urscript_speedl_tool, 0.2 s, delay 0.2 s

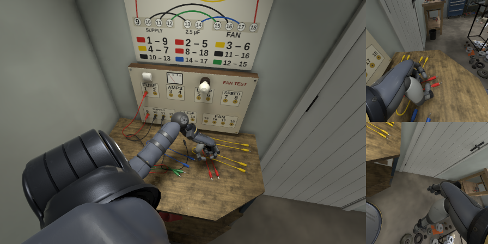R 361 568 -25, -7 99 -13, 68 14 72, 96, tips 15 -12 123, 21 106 124, 4 106 125, -13 107 122, -28 104 102. L 109 635 382, 9 88 -46, -98 -1 -20, 7, tips 18 -31 106, 18 -63 108, 6 -43 74, -10 -40 66, -21 -39 59. Base. Head 49 46. Camera 728, 0 72 70, 100 0 0

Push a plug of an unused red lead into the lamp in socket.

speedl(in_tool([0.000, 0.000, 0.000, 0.00, 0.00, 0.00]), a=5) # right
rq_move(0) # right
set_thumb([0.000, 0.000, 0.000]) # right
set_index([0.000, 0.000, 0.000]) # right
set_middle([0.000, 0.000, 0.000]) # right
set_ring([0.000, 0.000, 0.000]) # right
set_little([0.000, 0.000, 0.000]) # right
speedl(in_tool([-0.036, 0.002, 0.071, 0.00, 0.00, 0.00]), a=5) # left
rq_move(237) # left
set_thumb([0.000, 0.000, 0.000]) # left
set_index([0.000, 0.000, 0.000]) # left
set_middle([0.000, 0.000, 0.000]) # left
set_ring([0.000, 0.000, 0.000]) # left
set_little([0.000, 0.000, 0.000]) # left
set_base([0.000, 0.000, 0.00])
set_head([0.00, 0.00])
